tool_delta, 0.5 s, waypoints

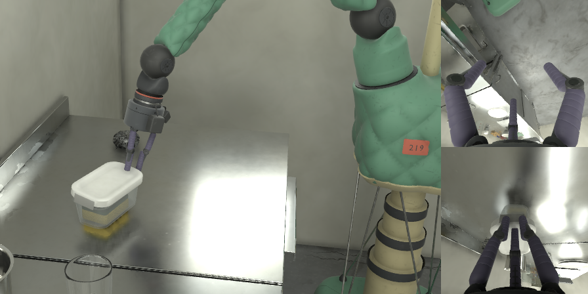R -175 652 1286, -22 96 -18, 97 24 6, 20. L 491 415 1136, 0 100 0, 99 0 -12, 102. Camera 1557, 2 42 91, 100 -4 0

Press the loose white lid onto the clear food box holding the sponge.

R504499508490495503491 L500500500500500500500
